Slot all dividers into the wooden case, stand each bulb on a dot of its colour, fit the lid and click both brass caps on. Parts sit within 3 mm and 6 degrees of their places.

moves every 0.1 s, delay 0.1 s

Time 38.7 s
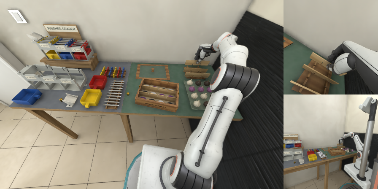C551 R616625446501599515507485599000t521557676i533576678m509576677r486560580l469560573e571559310

R469486478500488499500
R459495470500484499500
R452498464500481499500
R447500461499480499500
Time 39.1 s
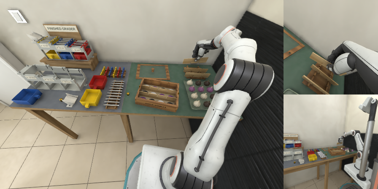C550 R601619436501599516487484598000t521557676i533576678m509576677r486560580l469560573e565548299

R446500460499479500500
R446500461499479500500
R447500461498479500500
R446500460498479500500
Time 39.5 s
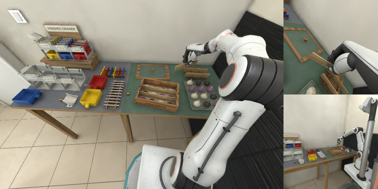C550 R578619419499599517458484589000t521557676i533576678m509576677r486560580l469560573e557539286

R447500462498479500500
R447500462498479500500
R446500461498479500500
R447500460499479500500
